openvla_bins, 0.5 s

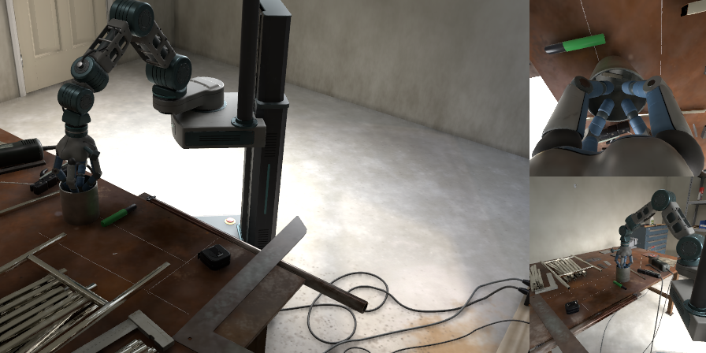R -531 24 1667, -13 88 45, -99 -12 -5, 27, tips 0 -23 158, 23 0 158, 0 23 157, -23 0 157. Camera 1002, 7 -86 -50

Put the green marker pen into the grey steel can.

129 115 121 128 128 128 44 128 128 128 128 128 128 128 128 128 128 128 128
